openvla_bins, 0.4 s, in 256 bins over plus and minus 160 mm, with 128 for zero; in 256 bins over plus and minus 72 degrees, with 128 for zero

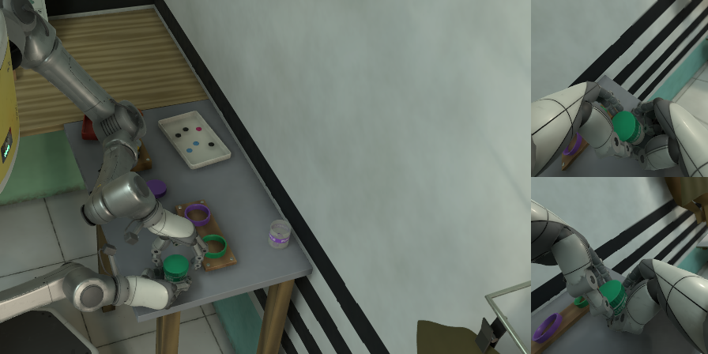R -203 226 1709, 34 -17 92, 89 38 -26, 30, tips 13 16 134, 17 76 136, 7 49 68, -11 47 60. L -200 195 1691, -12 73 67, -98 1 -19, 63, tips 12 -11 134, 26 -90 136, 6 -90 135, -11 -43 71. Camera 2162, 12 -73 -67

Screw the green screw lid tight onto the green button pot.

128 128 128 128 128 128 34 130 138 122 130 118 122 128 128 128 128 128 128 128 128 128 128 128 128 131 129 124 128 128 132 128 127 132 128 128 128 128
